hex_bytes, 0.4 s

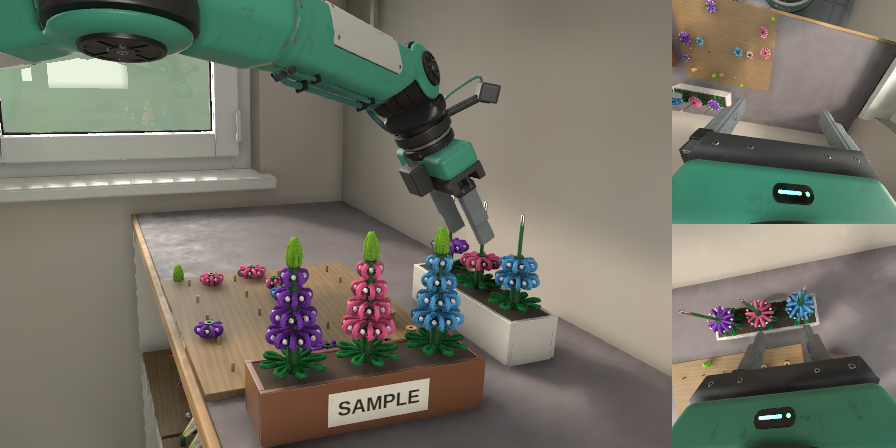R 172 196 771, 48 86 16, 37 -3 -93, 56. L -129 -74 1094, 0 100 0, -39 0 92, 110. Base. Camera 358, 1 25 97, 100 -2 0

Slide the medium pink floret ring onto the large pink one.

5864247A180280E8037E97F8804805800800800000800800800
